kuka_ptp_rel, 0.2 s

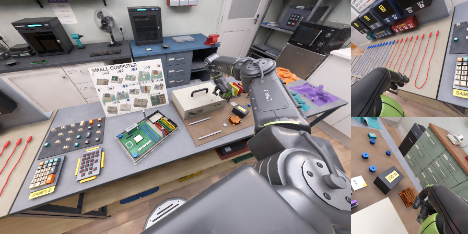R joints 97 46 -125 41 -83 106 -33, 463 -555 114, 0 0 -100, -92 -39 0, 31, tips 15 15 108, 16 78 108, 6 44 74, -10 40 66, -22 39 60. L joints -11 66 40 129 54 -104 48, 349 469 219, 0 0 -100, -82 -57 1, 96, tips 15 12 123, 21 -106 124, 4 -106 125, -13 -107 122, -28 -104 102. Torso joints 464. Base. Head -28 48. Camera 92 -37 572, 59 -32 -74, -47 -88 0

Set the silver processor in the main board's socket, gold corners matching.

R: PTP_REL {A1 1.12, A2 1.91, A3 -1.23, A4 2.30, A5 -3.79, A6 -3.32, A7 -7.19}
R: GRIP(30.9)
L: PTP_REL {A1 0.01, A2 0.04, A3 -0.06, A4 -0.05, A5 0.00, A6 0.04, A7 0.02}
